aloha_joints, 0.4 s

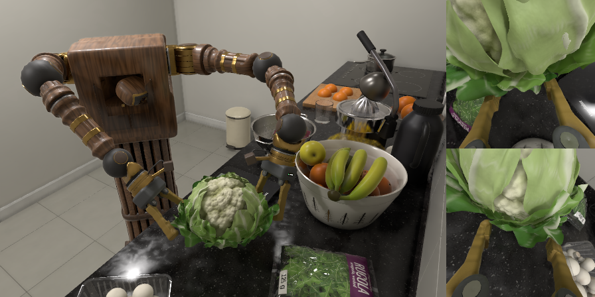R joints 105 -11 34 65 59 -5 61, 616 143 98, 44 64 -63, 89 -42 19, 100. L joints 96 49 68 63 122 57 -69, 618 362 103, 26 -35 -90, -93 -33 -14, 80. Torso joints 498. Camera 1186 157 621, -85 15 -50, 19 98 -3
[1.673, 0.859, 1.180, 1.100, 2.132, 0.986, -1.213, 0.80, 1.831, -0.190, 0.598, 1.128, 1.023, -0.084, 1.069, 1.00, 0.498]

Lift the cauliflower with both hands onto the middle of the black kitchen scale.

[1.726, 0.936, 1.147, 1.262, 2.073, 0.955, -1.135, 0.80, 1.788, -0.074, 0.818, 1.268, 0.939, 0.100, 0.950, 1.00, 0.498]
